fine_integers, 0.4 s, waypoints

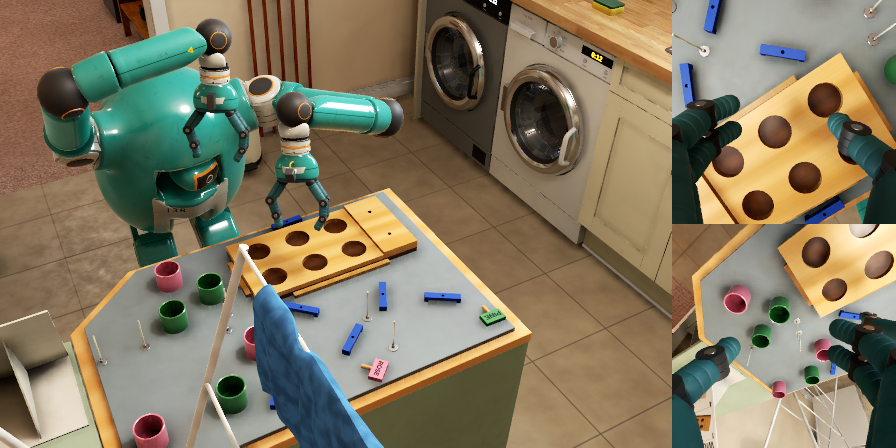R 371 20 309, 19 -15 -97, 51 86 -3, 70, tips 0 -44 146, 12 43 147, -12 43 147. L 514 134 183, 32 -15 -94, -58 -81 -7, 69, tips 0 44 146, 12 -42 147, -12 -42 147. Base. Camera 1627 -313 1120, -71 34 -62, 45 89 -2
37149,2030,30893,7671,28135,-1394,6966,0,-4382,14550,1152,4294,14658,-1152,4294,14658,51447,13431,18298,28994,-9440,5540,6901,0,4396,14610,1151,-4214,14689,-1152,-4215,14689,0,0,0

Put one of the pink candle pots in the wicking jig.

37144,2024,30896,7671,28140,-1382,6986,0,-4384,14569,1152,4332,14659,-1152,4332,14659,61267,2755,15478,26371,-12827,5335,6918,0,4383,14607,1152,-4256,14690,-1151,-4256,14690,-15,-23,0
